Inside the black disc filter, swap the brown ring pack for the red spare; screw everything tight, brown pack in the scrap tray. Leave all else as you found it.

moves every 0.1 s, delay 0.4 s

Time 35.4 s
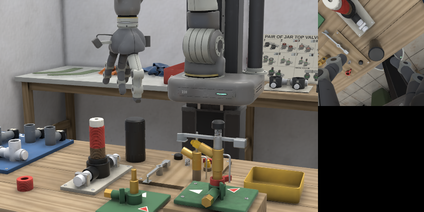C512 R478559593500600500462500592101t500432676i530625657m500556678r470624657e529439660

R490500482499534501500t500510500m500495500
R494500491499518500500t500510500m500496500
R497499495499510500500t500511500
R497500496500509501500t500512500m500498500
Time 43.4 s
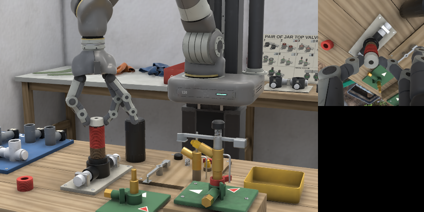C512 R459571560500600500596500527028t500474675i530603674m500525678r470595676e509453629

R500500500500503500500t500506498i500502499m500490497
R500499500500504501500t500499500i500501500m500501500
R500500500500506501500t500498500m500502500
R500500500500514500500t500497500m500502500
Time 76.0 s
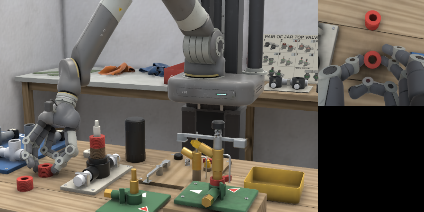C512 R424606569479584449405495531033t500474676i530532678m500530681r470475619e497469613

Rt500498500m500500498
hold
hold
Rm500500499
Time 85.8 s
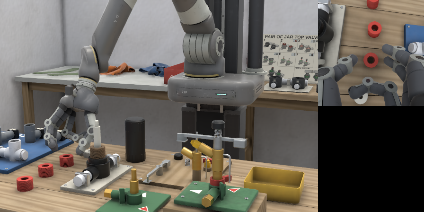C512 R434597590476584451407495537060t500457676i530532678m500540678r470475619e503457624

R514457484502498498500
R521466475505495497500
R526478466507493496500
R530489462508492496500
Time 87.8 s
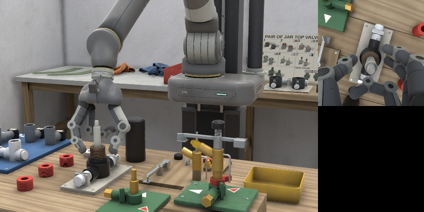C512 R459590561494593464402500517060t500457676i530532678m500540678r470475619e520454622

Rm500491501
Rm500490500
Rt500503500m500489499
Rt500504500m500489499
Rt500506500m500488498
Rt500508499
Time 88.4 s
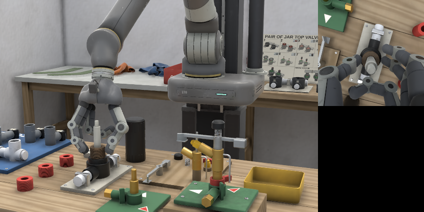C512 R459590561494593464402500517041t500468676i530532678m500533679r470475619e520454622

Rt500510498
Rt500511497
Rt500512496
Rt500513495
R499499500
R499493500
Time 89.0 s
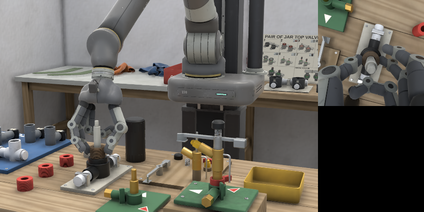C512 R459590561494593464402500517034t500470677i530532678m500527680r470475619e520454622

R499483500
R498467500
R498455500
R499450500
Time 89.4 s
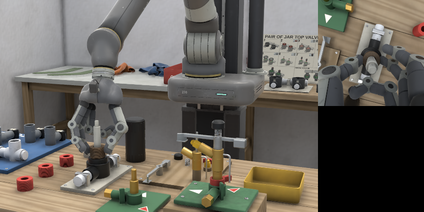C512 R459590561494593464401500517033t500472676i530532678m500528680r470475619e520454622

R501453500
R504465499
R507479498
R505490498
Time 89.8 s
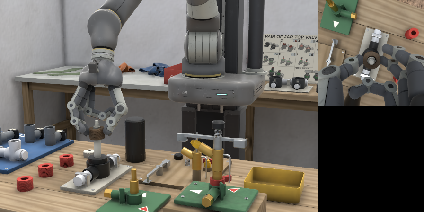C512 R460575561494593464401500517033t500472676i530532678m500529681r470475619e525449629

hold
hold
hold
R507496498500499500500
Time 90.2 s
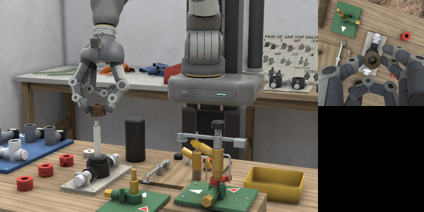C512 R462562560494593464402500517033t500473675i530532678m500530681r470475619e530444638

R516494495500498500500
R529495492500497500500
R540499489500497500500
R547502487500497500500
R551503486501496500500
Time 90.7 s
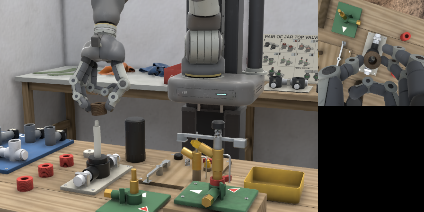C512 R463561560494593464401500517033t500473675i530532678m500530681r470475619e530444639

R552503486501495500500
R552504486500496500500
R552503485500496500500
R552503486500496499500e514500500
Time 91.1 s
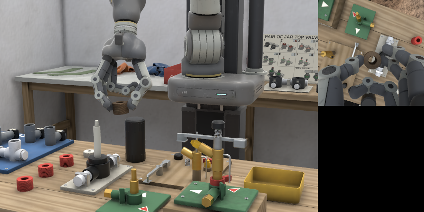C512 R479560555496593464401500513033t500473675i530532678m500530681r470475619e535442644

R552503486500496499500
R553503486500496499500
R552503485499496500500
R551503485499495500500
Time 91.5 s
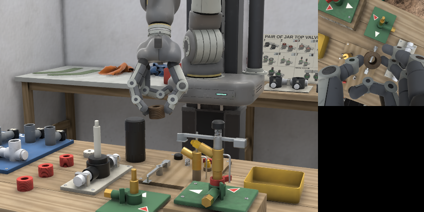C512 R502562549497593464400499506033t500473675i530532678m500530681r470475619e539441647

R552503486500495499500
R552503486500496499500
R552504486500496500500
R552506486500496500500
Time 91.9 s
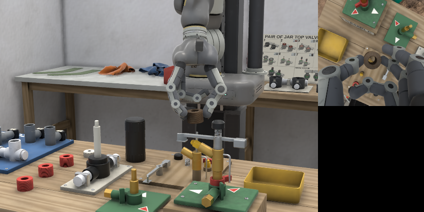C512 R525563543500593464400500500033t500473675i530532678m500530681r470475619e546442646

R548514487499496500500
R543523488499496499500
R531534491499497499500
R518541495
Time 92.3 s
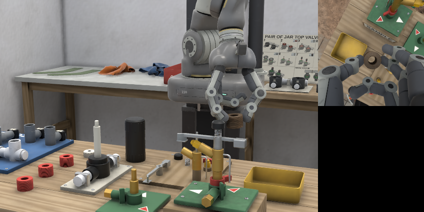C512 R548565537502593464400500494033t500473675i530532678m500530681r470475619e553444642

R507535498
R501522500
R498510501
hold
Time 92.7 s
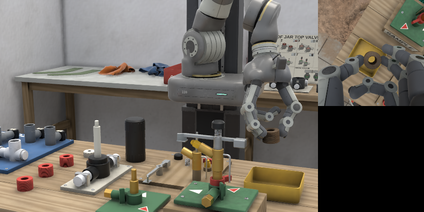C512 R567575531504593464401500488033t500473675i530532678m500530681r470475619e563449634

R499500500
hold
R500501501
R502506504
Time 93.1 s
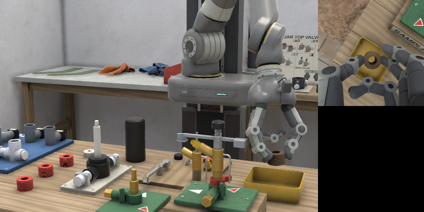C512 R569586531504593464401500488033t500473675i530532678m500530681r470475619e565453627

R504512508500499500500
R506521510500498500500
R506528511
R503529507500499500500
